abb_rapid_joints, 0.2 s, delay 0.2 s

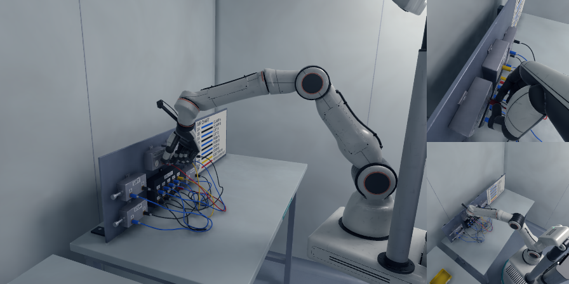R joints -25 30 78 -45 67 102, 752 246 1046, 30 40 -86, 29 -90 -32, 0, tips 25 51 154, 26 79 157, 9 61 102, -14 58 91, -30 56 82. Torso joints 517. Base. Camera -175 1068 1471, 62 -74 -26, -76 -64 1
MoveAbsJ [-25.0,29.6,78.2,-45.0,67.0,102.0], vmax, fine, tool0;
g_MoveTo 0.0;
Set_thumb [25.3,50.7,154.4];
Set_index [25.9,79.0,156.9];
Set_middle [8.9,61.4,102.1];
Set_ring [-13.8,57.8,90.7];
Set_little [-30.0,56.0,82.0];
Set_torso [516.5];
Set_base [0.0,0.0,0.0];

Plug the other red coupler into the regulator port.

MoveAbsJ [-25.0,29.8,77.7,-45.1,67.4,101.8], vmax, fine, tool0;
Set_thumb [25.3,53.7,153.3];
Set_index [26.9,74.0,154.9];
Set_middle [8.9,62.4,99.1];
Set_ring [-13.8,57.8,87.5];
Set_little [-30.1,57.0,78.8];
